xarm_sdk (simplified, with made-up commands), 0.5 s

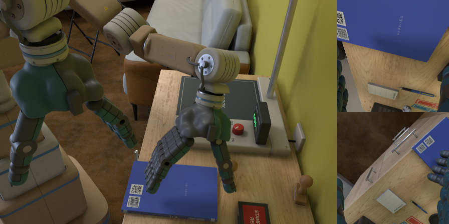R 655 34 289, 0 0 -100, 0 100 0, 156, tips 0 -96 181, 43 93 184, 14 93 184, -14 93 184, -43 93 184. L 732 256 103, 20 -40 -89, 58 78 -22, 156, tips 0 96 181, 43 -93 183, 14 -93 183, -14 -93 183, -43 -93 183. Camera 1063 -74 681, -61 48 -63, 62 78 0
right.set_servo_cartesian([655.1, 34.0, 288.6, -179.8, -0.1, 180.0])
right.set_gripper_position(850)
right.move_thumb(0.0, -95.8, 180.6)
right.move_index(42.7, 92.9, 183.7)
right.move_middle(14.2, 92.9, 183.7)
right.move_ring(-14.2, 92.9, 183.7)
right.move_little(-42.7, 92.9, 183.7)
left.set_servo_cartesian([732.3, 255.7, 102.7, -166.2, 23.1, 148.7])
left.set_gripper_position(850)
left.move_thumb(0.0, 96.4, 180.6)
left.move_index(42.7, -93.3, 183.5)
left.move_middle(14.2, -93.3, 183.5)
left.move_ring(-14.2, -93.3, 183.5)
left.move_little(-42.7, -93.3, 183.5)

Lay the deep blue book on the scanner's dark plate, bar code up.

right.set_servo_cartesian([654.8, 33.8, 288.4, -179.8, -0.2, 180.0])
left.set_servo_cartesian([739.4, 254.3, 93.5, -165.8, 23.6, 150.9])
left.move_thumb(0.0, 96.5, 180.8)
